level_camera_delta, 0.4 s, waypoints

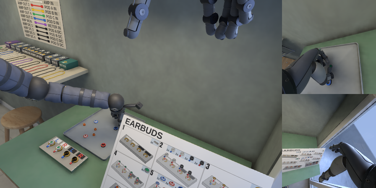R 47 36 234, 0 100 0, 93 0 37, 96, tips 15 -12 123, 21 106 124, 4 106 125, -13 107 122, -28 104 102. L -71 607 756, 0 100 0, 2 0 -100, 6, tips 17 -32 107, 18 -62 108, 6 -44 74, -10 -40 66, -21 -39 59. Base. Camera 618, 3 49 87, 100 -6 0

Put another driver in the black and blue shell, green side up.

R500500500 L500512500500500500501t500501500i500501500m500500500r500500500l500500500 B500500500
